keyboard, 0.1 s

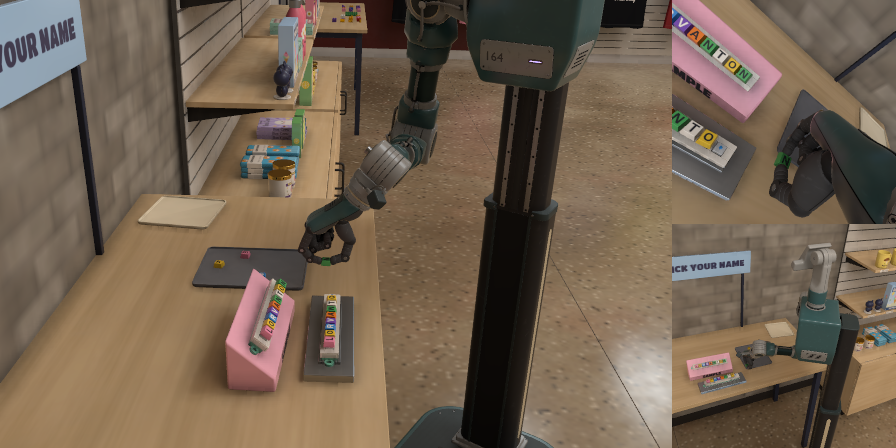R -8 612 1182, 0 100 0, -100 0 1, 5, tips 18 32 107, 18 60 109, 6 45 63, -10 42 57, -22 42 51. Base. Camera 678, 1 41 91, 100 -2 0

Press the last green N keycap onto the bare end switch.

> d3 f5 s19 x5
